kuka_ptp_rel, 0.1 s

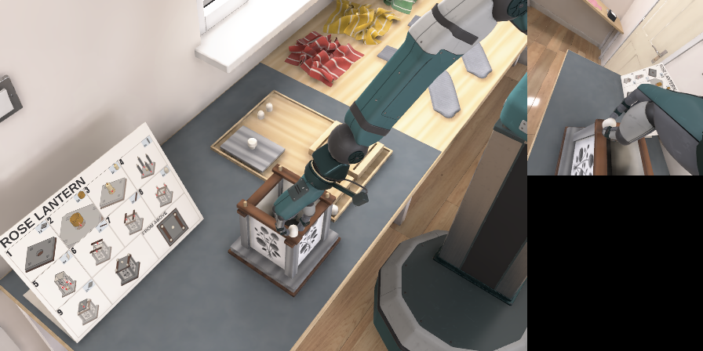R joints 33 47 100 -2 -2, 572 -321 217, -4 0 -100, 85 -52 -4, 7, tips 15 31 124, 16 62 125, 7 45 63. Torso joints 780. Base. Camera 1123 52 1197, -49 -40 -77, -63 78 -1

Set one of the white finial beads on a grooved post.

PTP_REL {A1 0.00, A2 0.43, A3 -0.13, A4 -0.30, A5 0.00}
GRIP(0.0)
